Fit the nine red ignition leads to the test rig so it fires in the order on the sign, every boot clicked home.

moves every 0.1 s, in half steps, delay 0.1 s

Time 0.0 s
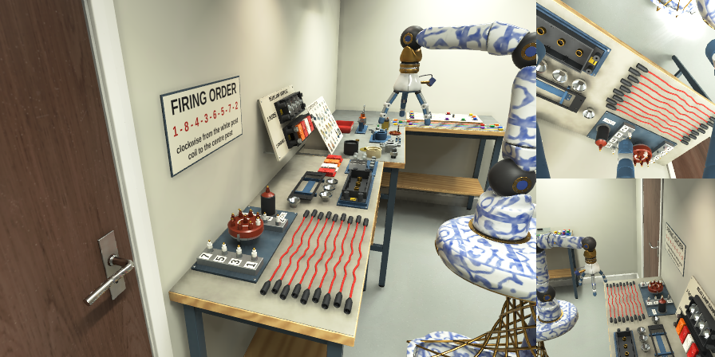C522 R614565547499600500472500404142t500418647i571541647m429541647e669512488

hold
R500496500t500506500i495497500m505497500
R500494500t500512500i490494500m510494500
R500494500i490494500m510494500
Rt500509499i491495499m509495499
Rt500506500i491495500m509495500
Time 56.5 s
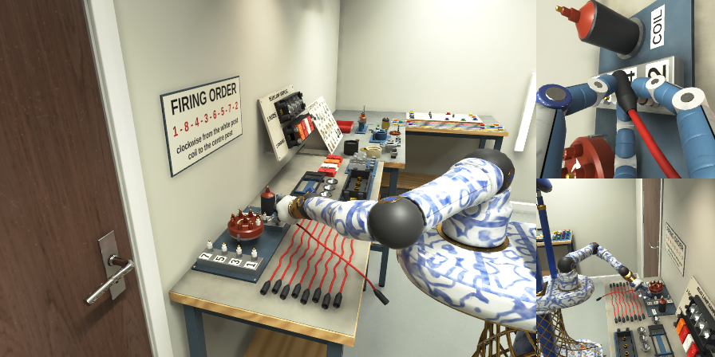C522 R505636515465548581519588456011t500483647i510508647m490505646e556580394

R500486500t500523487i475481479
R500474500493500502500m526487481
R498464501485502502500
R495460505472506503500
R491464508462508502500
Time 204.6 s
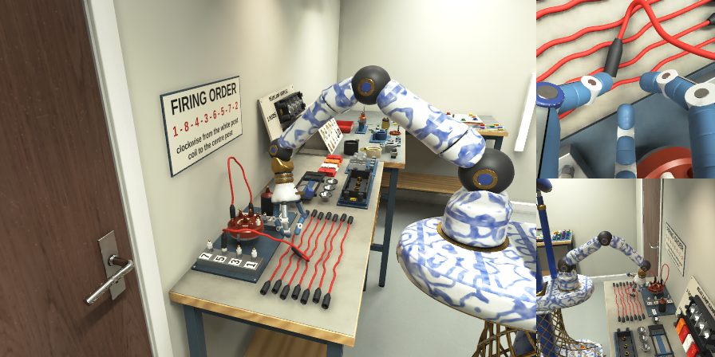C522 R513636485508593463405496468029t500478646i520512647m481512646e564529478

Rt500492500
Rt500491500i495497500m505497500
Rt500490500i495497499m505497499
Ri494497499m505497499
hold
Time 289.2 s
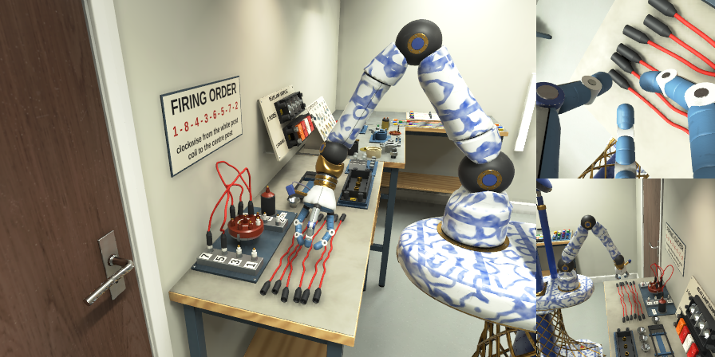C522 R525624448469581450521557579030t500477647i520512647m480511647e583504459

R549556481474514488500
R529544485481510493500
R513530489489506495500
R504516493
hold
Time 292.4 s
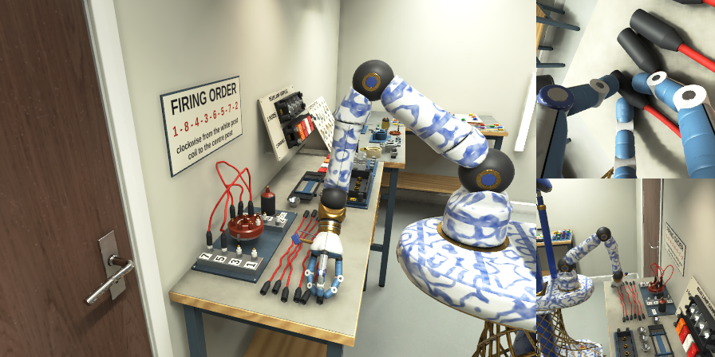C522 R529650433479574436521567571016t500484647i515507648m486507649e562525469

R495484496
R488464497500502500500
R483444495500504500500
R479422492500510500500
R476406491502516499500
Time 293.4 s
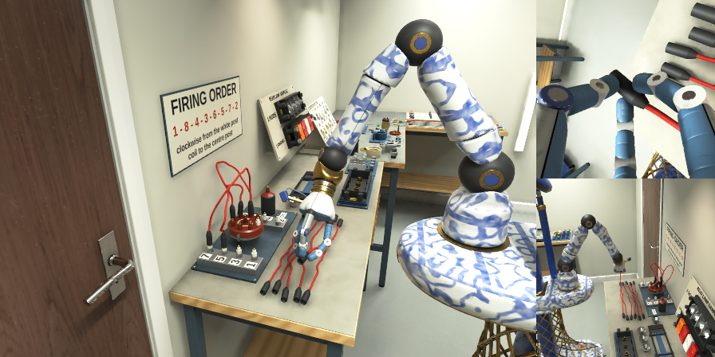C522 R518619433465576445538565565016t500484647i515507648m486507649e581505456

R430504570499530502500
R426518579497528503500
R425522581497528503500
R427524581496528505500
R431526576496528505500
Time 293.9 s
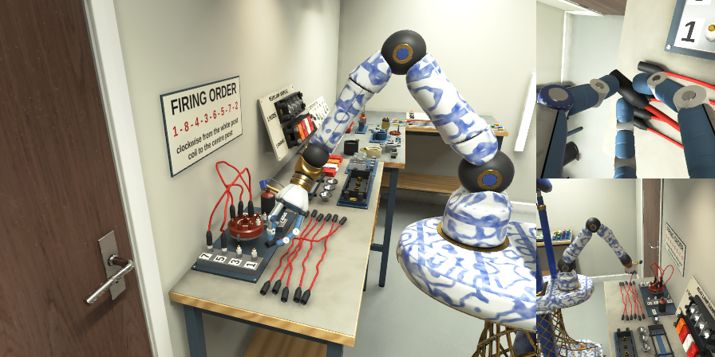C522 R499620452451574454552567552016t500484647i515507648m486507649e576509461

R440532564496524505500e462542524
R453538549499520504500
R473536530499512504500
R487530515499506502500
R496518507
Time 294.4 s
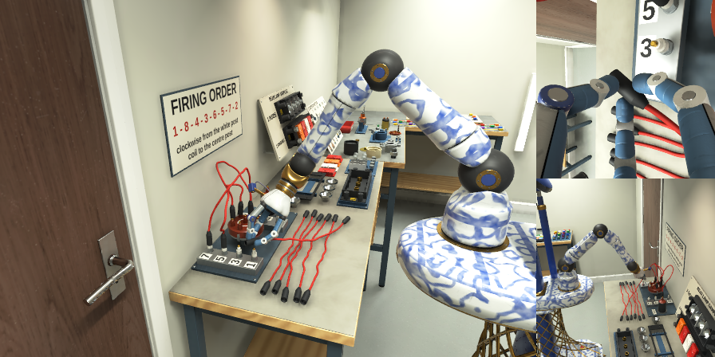C522 R486628465442571460558570541016t500484647i515507648m486507649e567519468

hold
hold
hold
R502508501496502507500
R504516501492502514500
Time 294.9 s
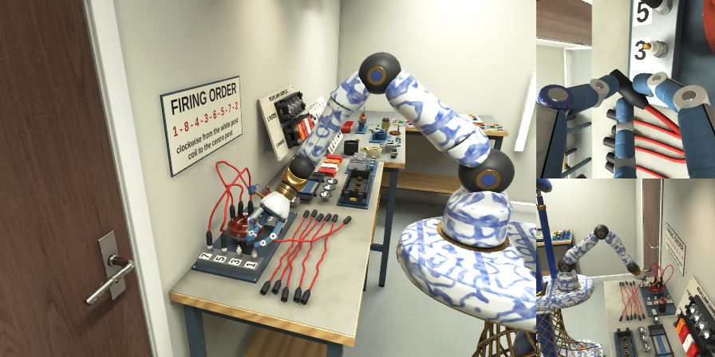C522 R486630465441571461558571541016t500484647i515507648m486507649e566521469

R504522501485500523500
R503520503482500528500
R505520504482500526500
R503518503485500523500
R501512502489500516500
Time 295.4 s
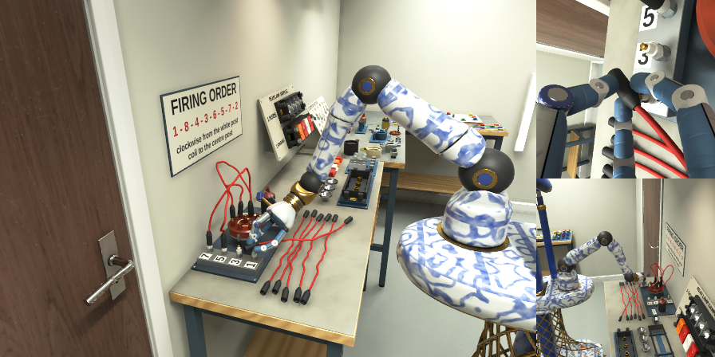C522 R486634465429552453542585530015t500483647i514506648m486506648e564529479

R501506502t500503499
Rt500507497i497498499m503498499
Rt500509496
Rt500506497i499499499
Rt500515493i483491489m519490488
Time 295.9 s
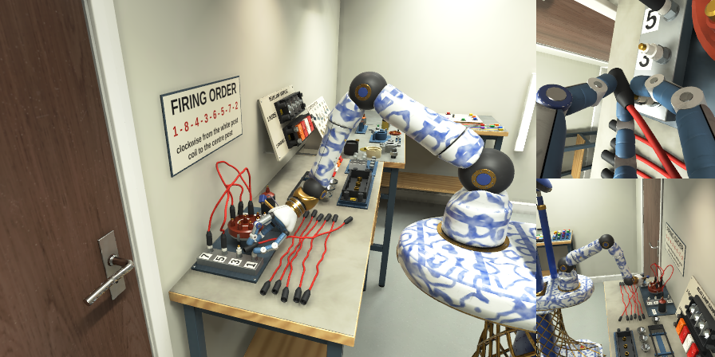C522 R486635466426546451538589527014t500482647i512507647m488507648e563533483

Rt500525486i470483477m531482475
Rt500533479i463479466m538478464
Ri465480467m537479465
R502496501t500532479i465481469
R500488500
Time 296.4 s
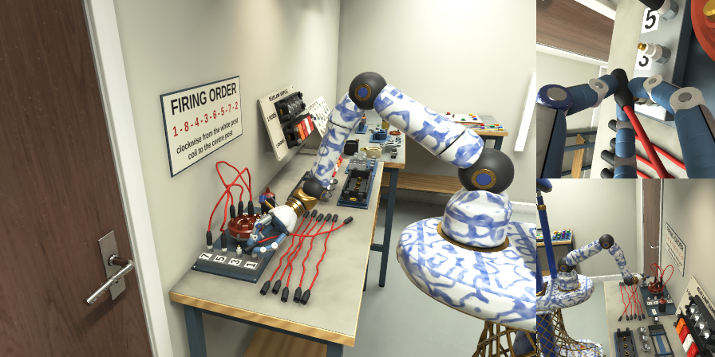C522 R486635466426546451538589527010t500483647i510505646m490506647e563533483

R500478500505498497500m536479466
R500468500512498493500
R499460498525494486500
R497458495535490479500
R495462496543488475500
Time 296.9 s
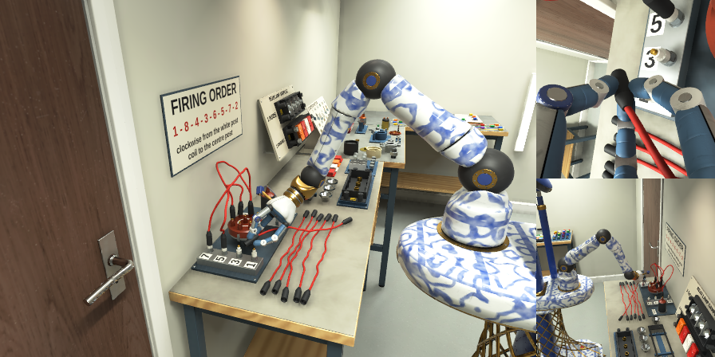C522 R487629466431557455543582539010t500484647i510506646m490506647e566526478

R494468498547486472500
R492474498549484468500
R488478499549482468500
R484484499549482466500
R484486499549482466500
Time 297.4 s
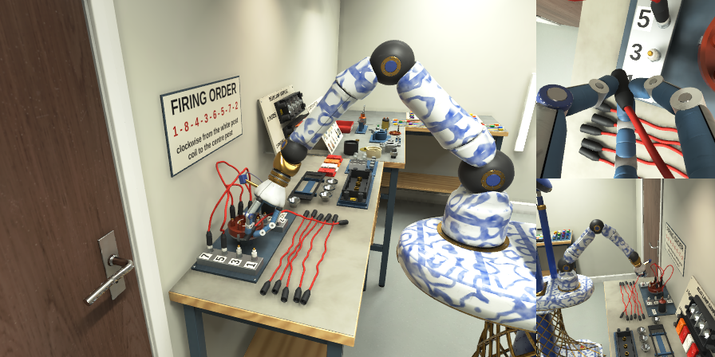C522 R485622466454586477551546572010t500484647i510506646m490506647e568515458

R482490499548480464500
R481492501546480463500
R478498504544480463500
R476502506540482463500
R473510507532484469500
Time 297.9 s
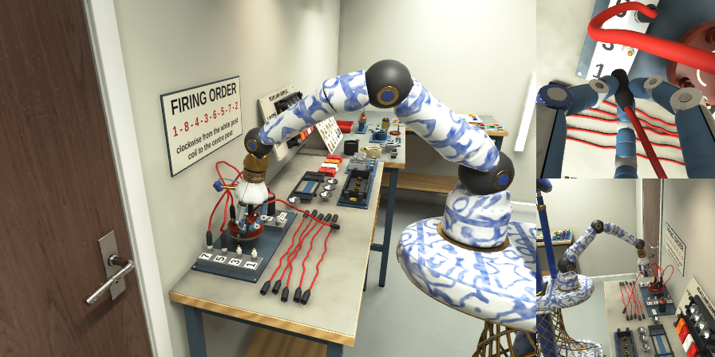C522 R481620467485598509544499590010t500484647i510506646m490506647e559523435

R475518507523488477500
R481520507515494485500
R488516505506498493500i465480468
R493510502
R498504501
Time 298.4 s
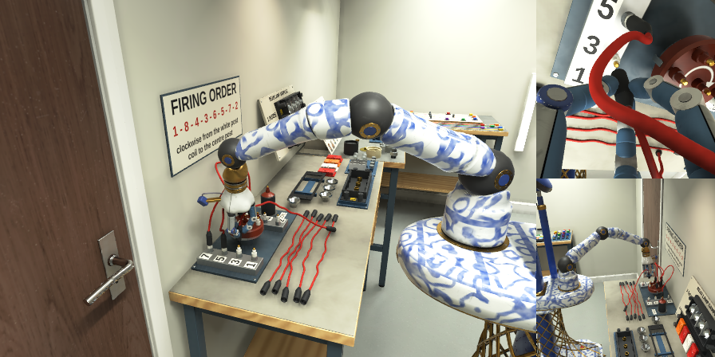C522 R476624469498597523536479591010t500484647i510506646m490506647e550538431

hold
hold
R500502500
R499510502501500498500
R499522502499502496500
R499526502499502496500
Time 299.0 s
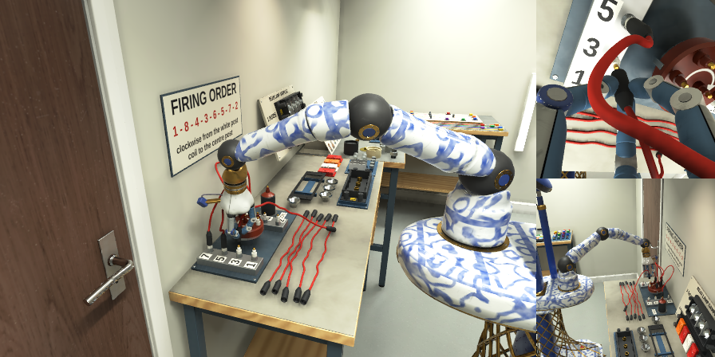C522 R476625470498597523536479591010t500484647i510506646m490506647e549540431

R502526501
R500520500493500504500
R498516499485500510500
R499512504481500515500
R498510499479500517500e510474524
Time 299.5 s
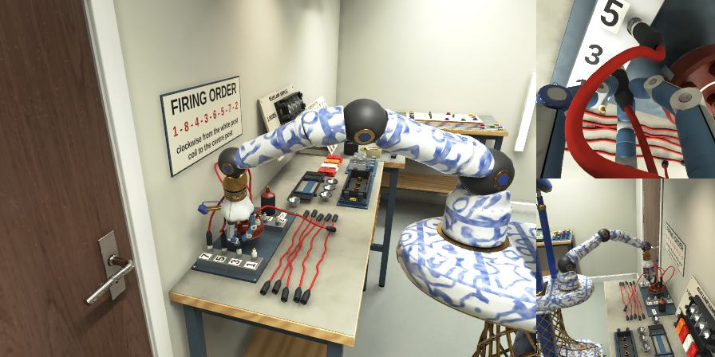C522 R475631470497598518537484591010t500484646i510506646m490506647e548541433

R496510499484498512500
hold
hold
hold
R493516494
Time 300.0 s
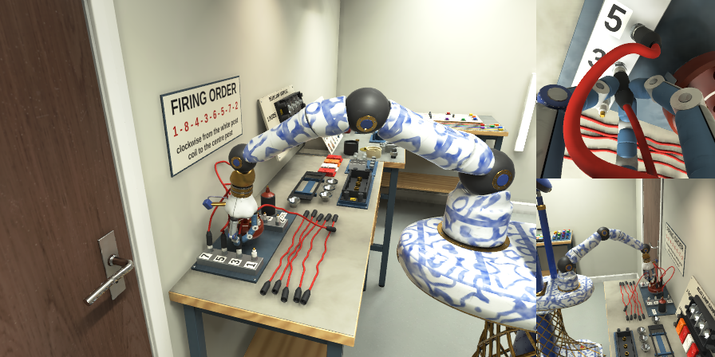C522 R475631470489599508537496593009t500485646i510506646m491507646e550537437

R494526492
R494534492
R493542494
R495538495
R497532495
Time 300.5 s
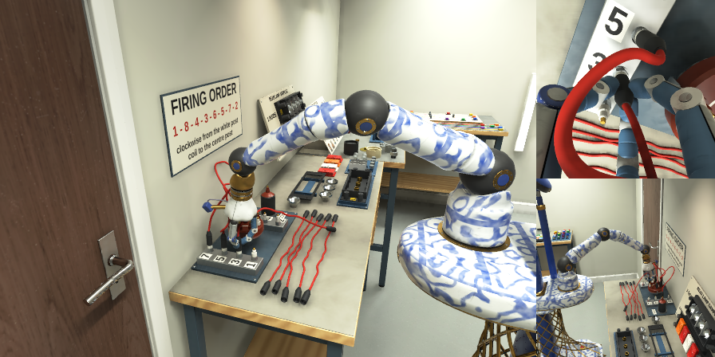C522 R475634470489599509537496593009t500485646i510506645m493508645e549539437

hold
hold
R497522497t500526484i469482475m529479475
R499512498t500523487i472483479m526481479
R500502500t500521488i475485482m523482482
R500494500t500520490i476486484m522483484
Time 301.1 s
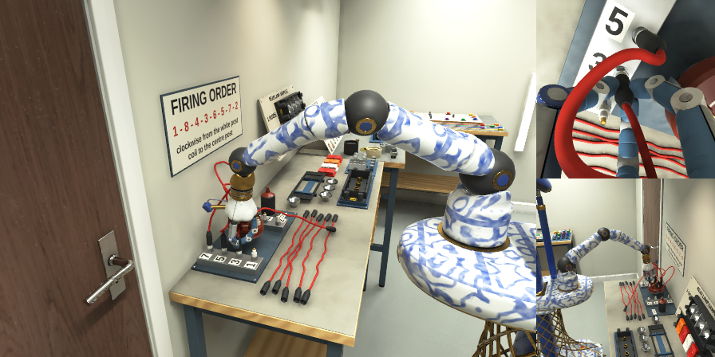C522 R475633470489599508537497593009t500485646i510506646m493508645e549538437

R500492500t500519490i478487485m521484485
Rt500519490m520485485
Rt500518490i479488486m520485486
Ri480488486m519486486
Rt500518491i480489487m519486487
Rt500512493i487492491m512490491
Rt500502497i499500497m499498497
Rt500495499i508505500m489503500
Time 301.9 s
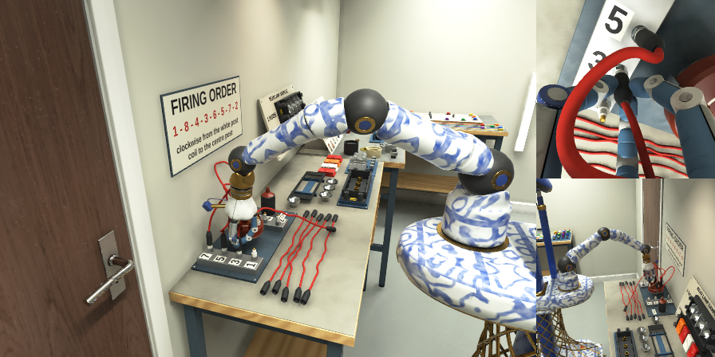C522 R475633470489599508537497593010t500483647i510506646m492508646e550538437

Rt500494500i510506501m488504501
Rt500494501i510506501m488503501
Ri505503501m495502501
Rt500499500i501500500
Rm501500500
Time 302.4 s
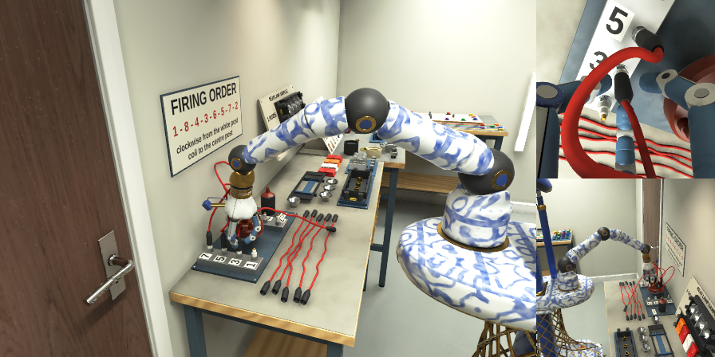C522 R475632470489599508537497593031t500477647i520512646m479511647e550537437

hold
R500500500
R501492498
R503480497
R504460495
R504440495
R502418494
